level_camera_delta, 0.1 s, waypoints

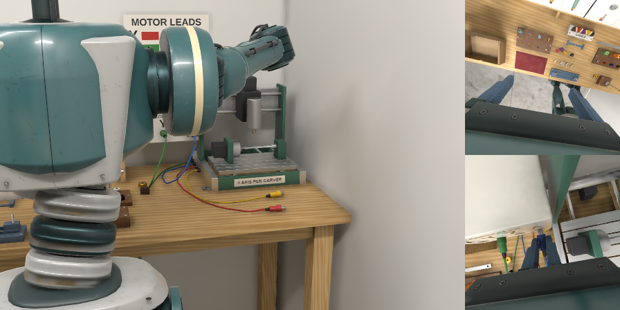R -114 353 1474, -12 89 45, 97 0 25, 15. L -758 92 1082, 0 100 0, 97 0 26, 110. Base. Camera 499, 0 28 96, 100 -1 0

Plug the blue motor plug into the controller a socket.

R499500505500500500486 L500500500 B500500500
